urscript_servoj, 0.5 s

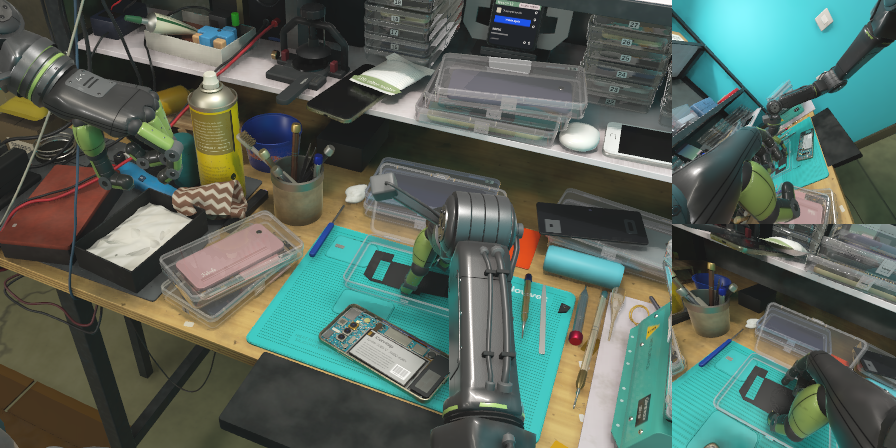R joints 48 44 -32 85 62 -68 23, 597 -266 21, -2 34 -94, 100 6 0, 26, tips 15 18 124, 15 75 126, 7 44 75, -10 40 66, -21 39 59. L joints 143 25 -142 110 -152 -25 -91, 420 -17 197, 5 -33 -94, -17 93 -33, 20, tips 17 -23 106, 17 -71 108, 6 -44 74, -10 -40 66, -21 -39 60. Torso joints 262. Camera -55 -448 642, 71 32 -63, 41 -91 0
servoj([0.8345, 0.7638, -0.5616, 1.4772, 1.0886, -1.1928, 0.3970]) # right
rq_move(185) # right
set_thumb([0.015, 0.018, 0.124]) # right
set_index([0.015, 0.075, 0.126]) # right
set_middle([0.007, 0.044, 0.075]) # right
set_ring([-0.010, 0.040, 0.066]) # right
set_little([-0.021, 0.039, 0.059]) # right
servoj([2.4894, 0.4287, -2.4774, 1.9217, -2.6570, -0.4343, -1.5802]) # left
rq_move(203) # left
set_thumb([0.017, -0.023, 0.106]) # left
set_index([0.017, -0.071, 0.108]) # left
set_middle([0.006, -0.044, 0.074]) # left
set_ring([-0.010, -0.040, 0.066]) # left
set_little([-0.021, -0.039, 0.060]) # left
set_torso([0.262])

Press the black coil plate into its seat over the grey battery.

servoj([0.8299, 0.7591, -0.5637, 1.4677, 1.0859, -1.1835, 0.3907]) # right
servoj([2.4872, 0.4275, -2.4777, 1.9183, -2.6572, -0.4362, -1.5800]) # left
rq_move(202) # left
set_thumb([0.016, -0.023, 0.106]) # left
set_middle([0.006, -0.044, 0.075]) # left
set_little([-0.021, -0.039, 0.059]) # left
